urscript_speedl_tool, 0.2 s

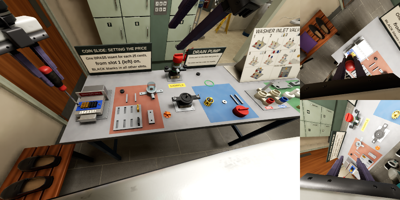R 77 103 309, -42 80 42, 33 57 -75, 54. L -343 235 279, 0 100 0, 42 0 91, 29. Base. Head -13 52. Camera 452, 0 78 62, 100 0 0

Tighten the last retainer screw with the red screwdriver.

speedl(in_tool([0.000, 0.000, 0.000, 0.00, 0.00, 0.00]), a=5) # right
rq_move(148) # right
speedl(in_tool([-0.001, -0.002, -0.002, 0.00, -0.01, -2.22]), a=5) # left
rq_move(255) # left
set_base([0.000, 0.000, 0.00])
set_head([0.00, 0.00])
